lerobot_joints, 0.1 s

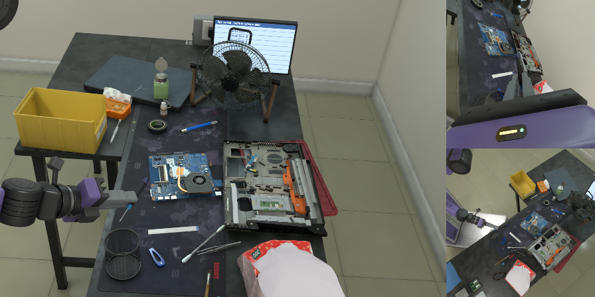R joints -9 -71 33 128 106 -14 38, 470 -212 193, 88 -7 -47, 38 -48 79, 11. Torso joints 572. Camera -12 -923 1020, 58 53 -62, 71 -70 7
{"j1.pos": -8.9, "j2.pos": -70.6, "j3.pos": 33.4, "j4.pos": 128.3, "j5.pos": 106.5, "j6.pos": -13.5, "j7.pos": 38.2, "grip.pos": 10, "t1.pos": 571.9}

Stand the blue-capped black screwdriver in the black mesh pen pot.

{"j1.pos": -6.4, "j2.pos": -68.7, "j3.pos": 36.6, "j4.pos": 127.2, "j5.pos": 107.1, "j6.pos": -21.2, "j7.pos": 29.0, "grip.pos": 0, "t1.pos": 571.9}
